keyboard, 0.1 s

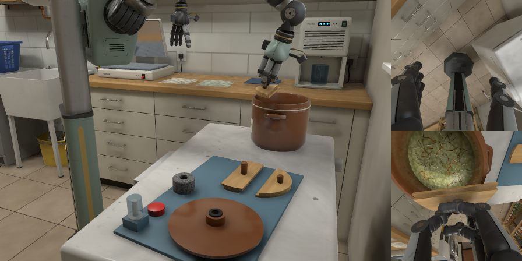R 243 193 1077, -27 95 15, -50 0 -87, 11, tips 0 -16 144, 23 -18 118, 0 13 144, -23 -18 118. L -67 90 1563, 0 100 0, 44 0 -90, 126, tips 0 76 145, 23 -74 147, 0 -74 147, -23 -74 147. Base. Camera 1269, 0 32 95, 100 0 0

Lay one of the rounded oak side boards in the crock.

R> d5 f2 w7 q1 x11
